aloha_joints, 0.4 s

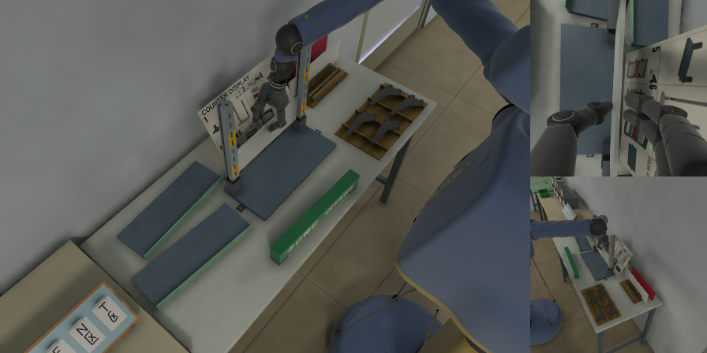R joints 100 30 -117 100 -55 3 159, 803 -79 197, 10 19 -98, 99 1 10, 17, tips 0 -21 177, 15 19 178, -15 19 178. Torso joints 840. Base. Camera 88 741 1399, 38 -43 -81, -76 -65 -1
[1.746, 0.525, -2.043, 1.750, -0.956, 0.048, 2.774, 0.11, 0.000, -0.021, 0.177, 0.015, 0.019, 0.178, -0.015, 0.019, 0.178, 0.840, 0.000, 0.000, 0.000]

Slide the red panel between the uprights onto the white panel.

[1.823, 0.548, -2.034, 1.673, -1.000, 0.192, 2.706, 0.11, 0.000, -0.020, 0.177, 0.015, 0.018, 0.178, -0.015, 0.018, 0.178, 0.839, 0.000, 0.000, 0.000]
